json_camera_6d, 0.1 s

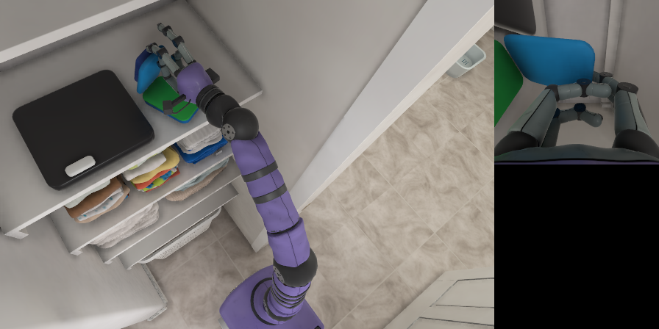R -190 -244 678, -70 -67 25, 7 -41 -91, 0, tips 18 29 105, 18 23 147, -18 57 147, -18 22 97. Camera 2215, 9 -39 -92
{"arm": {"position": [-0.190, -0.244, 0.678], "rotation": [-0.711, 0.618, -0.335, 0.070, -0.412, -0.908], "gripper": 0.000, "thumb": [0.018, 0.029, 0.105], "index": [0.018, 0.023, 0.147], "middle": [-0.018, 0.057, 0.147], "ring": [-0.018, 0.022, 0.097]}}

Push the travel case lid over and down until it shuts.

{"arm": {"position": [-0.172, -0.230, 0.682], "rotation": [-0.711, 0.619, -0.333, 0.032, -0.445, -0.895], "gripper": 0.000, "thumb": [0.018, 0.029, 0.104], "index": [0.018, 0.015, 0.144], "middle": [-0.018, 0.057, 0.147], "ring": [-0.018, 0.022, 0.098]}}
